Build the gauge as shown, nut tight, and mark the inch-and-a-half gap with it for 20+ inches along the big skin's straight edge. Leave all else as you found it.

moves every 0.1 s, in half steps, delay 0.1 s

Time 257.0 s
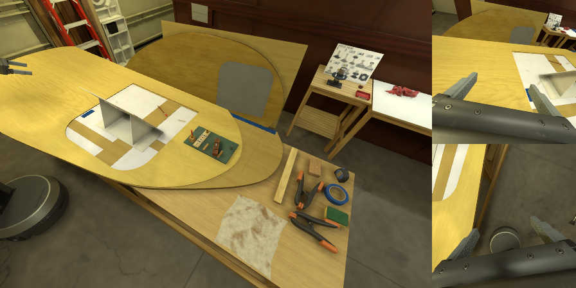C550 R234657368526597501504500400110e195573312 L231649505564550558567500426110e172565495

B500500455
L499500504 B500500462
R499498504 B500500472
L497500503 B500500481
B500500490
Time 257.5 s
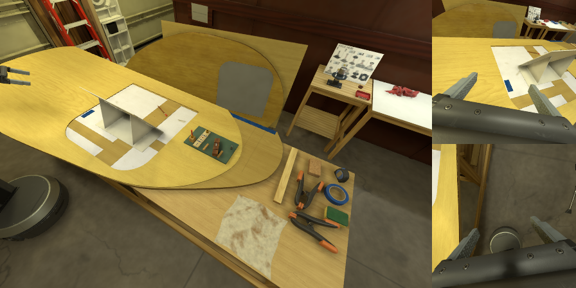C550 R227657347526597497488500401110e180573298 L246649483573550547555500416110e186565482

R501500504 L498500506 B503500493
B511500486
B521499471
R506504495 L508504494 B531499455
L512504489 B540498443
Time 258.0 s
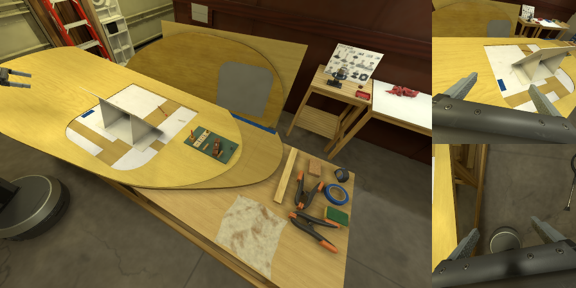C550 R226656341526596495482500402110e178573293 L253649475576550543549499413110e194565477

R507506490 B546497435
B550497429
L499498498 B551497428
R496498501 B551497428
B547497433
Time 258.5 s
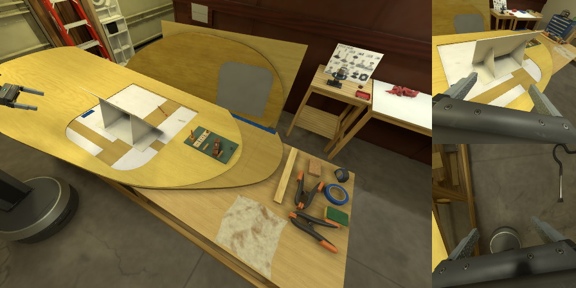C550 R233657306524597489459500409110e173573273 L291649430583550523527500404110e234565447

R496498499 B543497439
B535498450
L495498503 B525499465
R496496507 B515499479
R497494510 L494496513 B506499493
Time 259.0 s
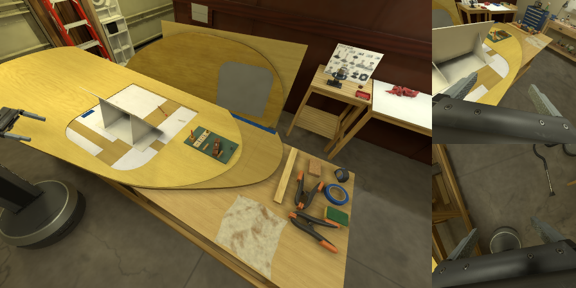C550 R231658277521597485441500419110e166573257 L314650386586550506507500400110e260565415

R497494512 B506499500
R498496508 L498498508 B513499501
B522499500
R509508490 B530499501
B538500503
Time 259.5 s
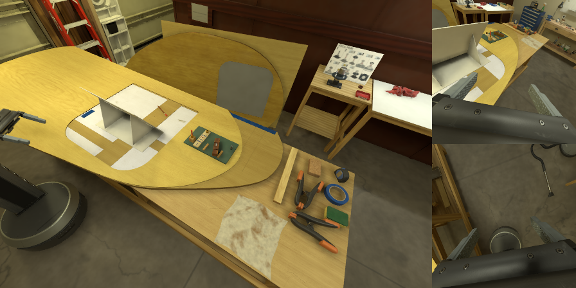C550 R235656273521596484440500420110e172573252 L319649381587550504505500400110e269565408

B545500504
B552500502
B557500501
B562500501
B567500501
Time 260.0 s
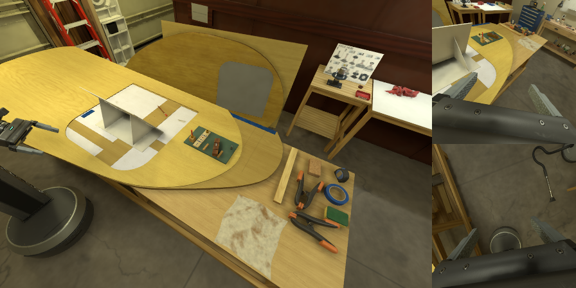C550 R255657261521597484440500420110e191573241 L340649369587550505505500400110e287565398

B568500501
B571500501
B572500501
B571500501
B570500501
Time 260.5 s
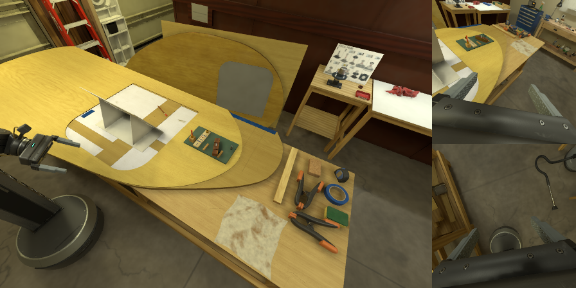C550 R290657239521597485440500420110e229573218 L375649348586550505505500400110e325565375

B568500501
B564500501
B561500500
B557500500
B549500500
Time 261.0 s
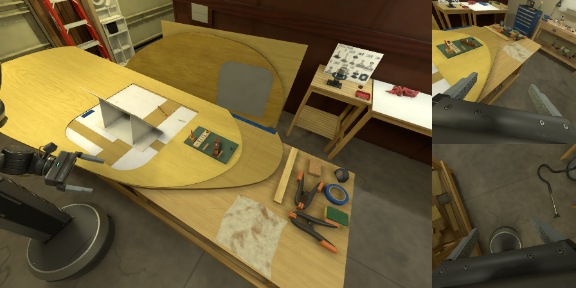C550 R318657223521597485440500420110e253573203 L402649331586550505506500400110e349565360

B544500500
B536500500
B529500500
B520500501
B512500500
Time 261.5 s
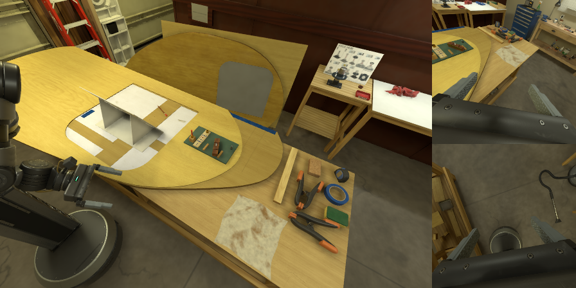C550 R337657211521597485440500420110e271573192 L421650320586550505506500400110e368565349

hold
hold
hold
hold
hold
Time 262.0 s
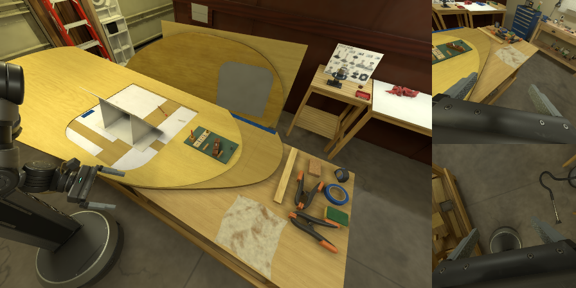C550 R339657211521597485440500420110e274573191 L423649319587550505506500400110e370565348

hold
hold
hold
hold
hold
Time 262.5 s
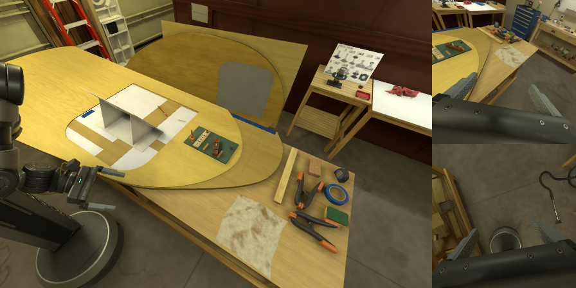C550 R339657210521597485440500420110e274573191 L423649319587550505506500400110e370565347

hold
hold
B502500500
B506500500
B510500500
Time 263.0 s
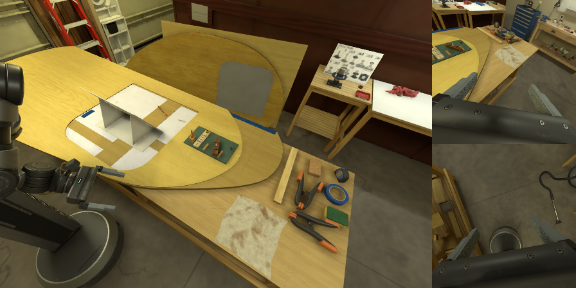C550 R339657210521597485440500420110e275573190 L423649318587550505505500400110e371565347

B513500501
B517500501
B521500501
B524500501
B527500502
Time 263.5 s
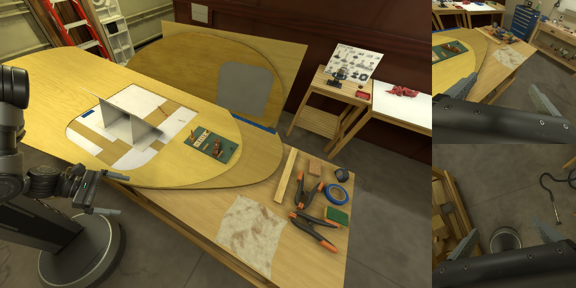C550 R345657206521597485440500420110e280573186 L430649314587550505505500400110e377565343

B531500502
B534500501
B537500501
B541500501
B543500501
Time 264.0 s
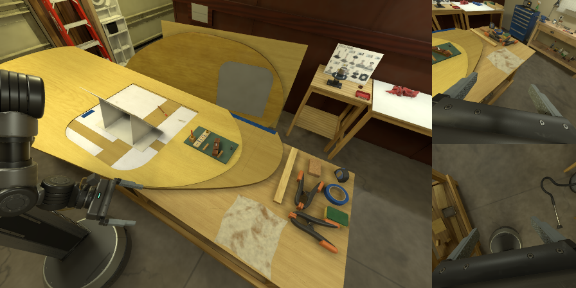C550 R360657197521597485440500420110e295573178 L444649306587550505506500400110e392565335

B547500500
B549500500
B552500501
B555500501
B558500501
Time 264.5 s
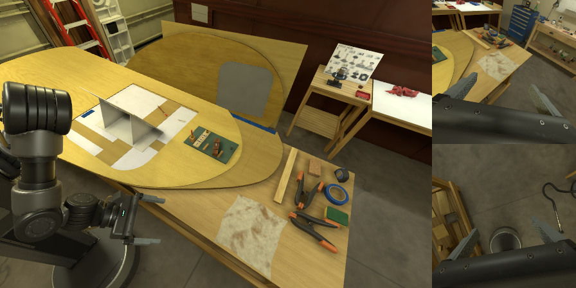C550 R384657183521597485440500420110e322573162 L468649292587550505506500400110e419565319

B560500500
B563500501
B565500501
B566500501
B569500500
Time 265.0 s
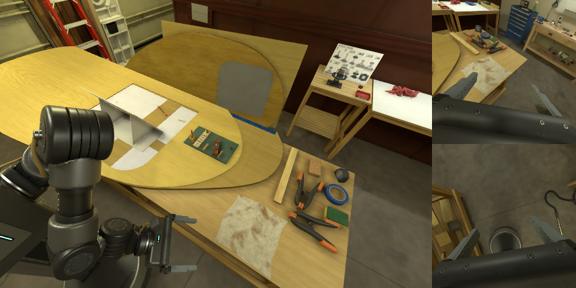C550 R410657168521597485441500420110e345573148 L493649277586550505506500400110e441565306

B571500501
B573500501
B572500501
B574500501
B575500501
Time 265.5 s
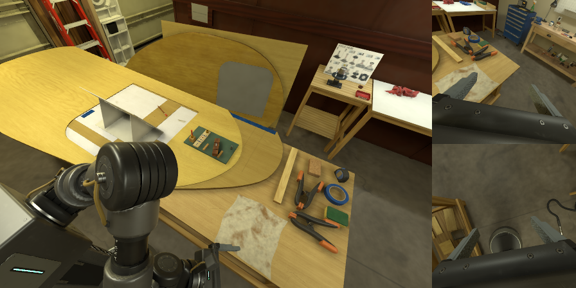C550 R446657147521597485441500419110e385573125 L529649256586550506506500400110e480565282

B576500501
B576500500
B577500501
B579500501
B578500501
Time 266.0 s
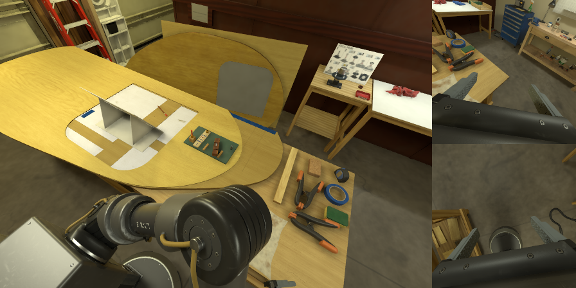C550 R478657128521597485441500419110e413573108 L561649238586550506507500400110e508565266

B577500500
B578500501
B577500501
B577500501
B577500501
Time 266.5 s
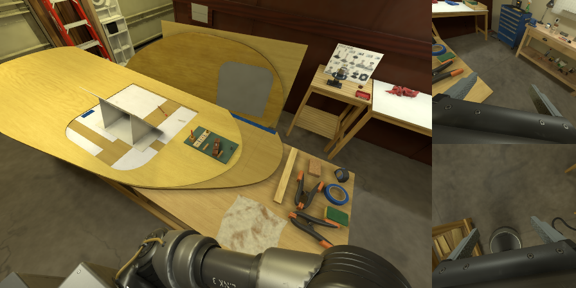C550 R514657107521597485441500419110e449573087 L597649217586550506507500400110e544565245

B575500501
B574500501
B573500501
B571500501
B569500500
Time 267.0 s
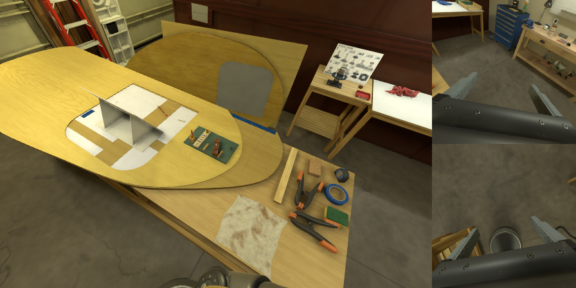C550 R549657087521597485441500419110e485573067 L632649197586550506507500400110e579565225

B568500500
B566500501
B566500501
B563500501
B560500501
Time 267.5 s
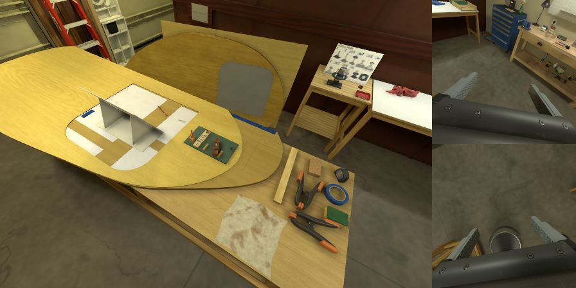C550 R581657069521597485442500419110e516573048 L663649179586550506507500400110e610565207

B558500501
B556500500
B553500500
B551500500
B546500501
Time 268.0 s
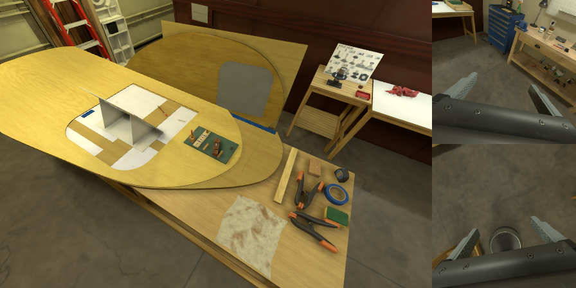C550 R607657054521597485442500419110e543573033 L689649164586550507508500400110e636565192

B545500501
B540500501
B538500500
B534500500
B531500500
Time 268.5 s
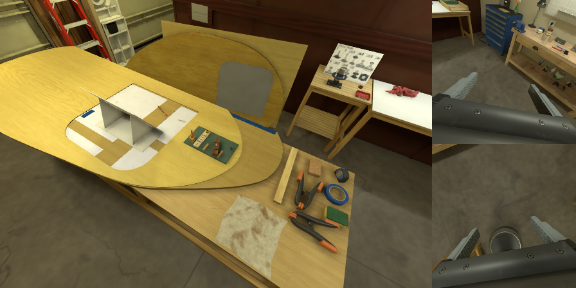C550 R629657042521597485442500419110e566573020 L711649152586550507508500400110e659565179

B528500500
B525500500
B521500500
B517500500
B513500500
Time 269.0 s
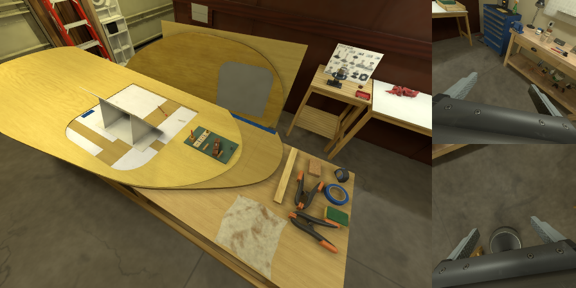C550 R640657035521597485442500419110e576573014 L722650146586550507508500400110e669565174

B510500500
B506500500
hold
B503500502
B507500508
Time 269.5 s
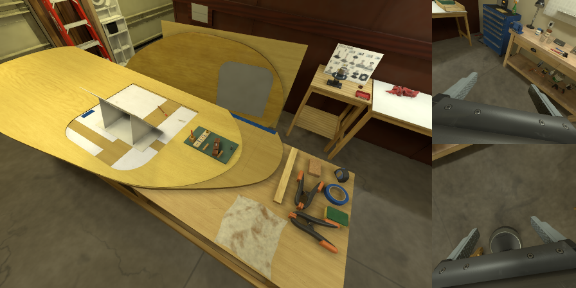C550 R645657033521597485442500418110e580573012 L726650144586550507508500400110e672565172

B513500516
B518501524
R508502500 L508504500 B523501531
L505504504 B528501538
R503500503 B533501542
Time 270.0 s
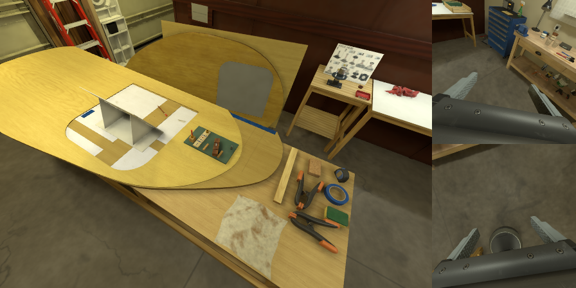C550 R661657037522597487449500414110e602573010 L733649153586550514516500401110e679565178

B538502550
B543502556
R506502502 B546503560
L505502504 B550503565
B554504570
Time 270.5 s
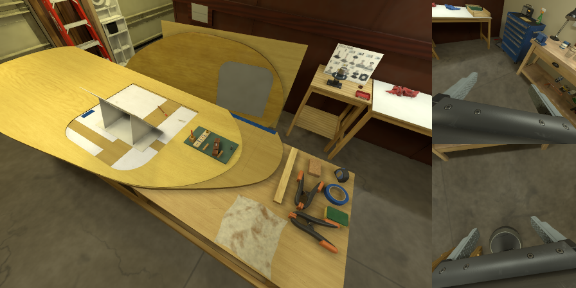C550 R695657048524597491465500406110e638573012 L745649176582550529533500406110e688565189

B558504573
B560504577
B561505578
R499500502 B564505583
B565505583
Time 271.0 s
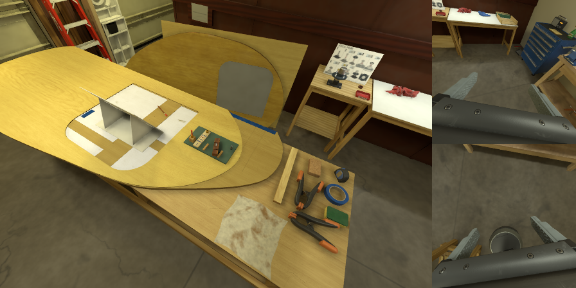C550 R745657079526597498492500400110e700573028 L758649215571550550558500418110e698565212

B566505584
L499502504 B565506585
B565506585
B566506584
R497498503 B565505581
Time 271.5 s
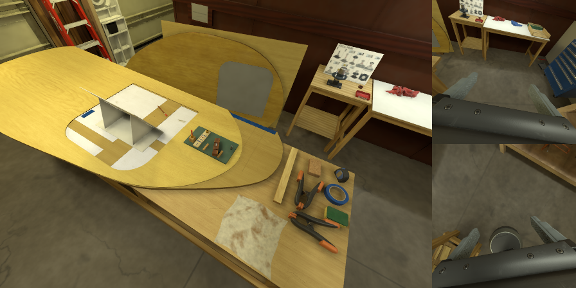C550 R788657129525597506524500403110e762573067 L757649263551550570581500441110e701565241

B563505580
B562505580
B559505576
B556505572
B554505569
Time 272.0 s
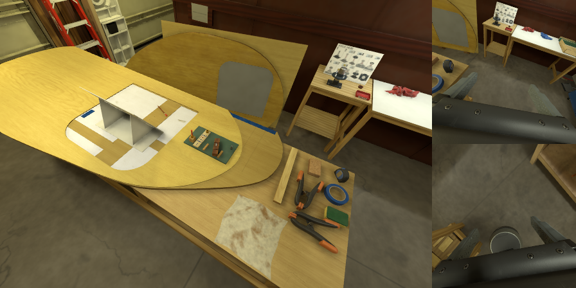C550 R813657187522597513552500414110e806573119 L744650305528550582595500467110e697565268

B550504562
L499498498 B547504557
B543503553
B538503546
B533502539
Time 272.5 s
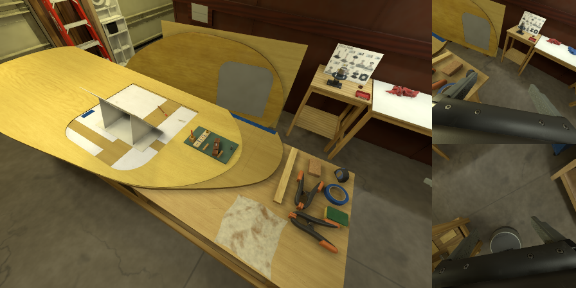C550 R819657240518597519572500431110e832573177 L722650337506550586600500493110e685565290

R499498496 L499498498 B527502532
B523502525
B518501518
B513501512
L503498497 B507501506
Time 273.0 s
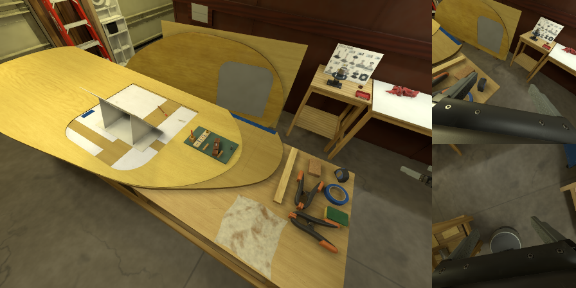C550 R818657263516597520579500439110e836573198 L710650349497550586600500504110e681565297

B503501502
B505501501
R499498496 B511501502
B518501500
B525501496
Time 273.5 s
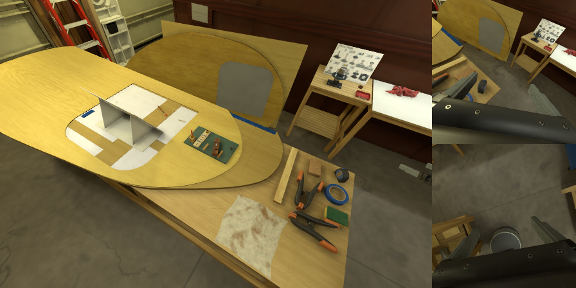C550 R818656267515596521580500440110e838573203 L710649351495550587600500506110e681565299

B532500493
B539500490
B544500489
B550499489
B555499489
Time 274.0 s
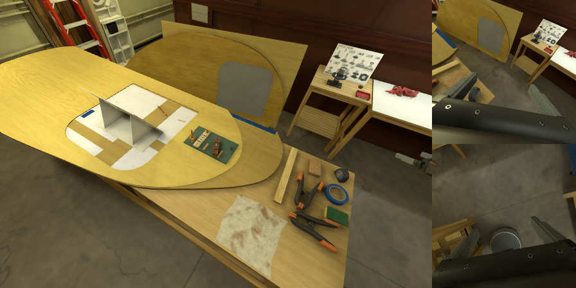C550 R827657284515597521581500441110e847573220 L717649367494550586600500507110e689565315

B559499491
B563498492
B566498492
B569498495
B571498497
